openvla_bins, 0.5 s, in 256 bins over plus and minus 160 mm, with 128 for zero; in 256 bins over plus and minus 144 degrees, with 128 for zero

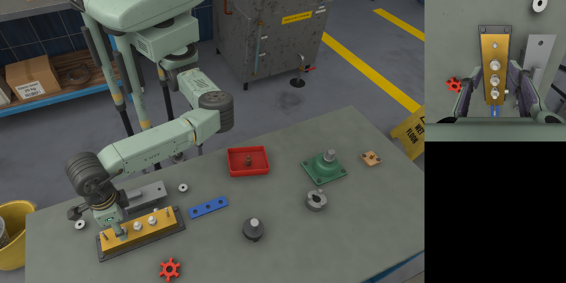R -245 223 765, 3 64 77, -38 -70 60, 52. Base. Camera 1670, -2 -64 -77

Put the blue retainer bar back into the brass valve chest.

212 88 134 128 128 128 115 128 128 128
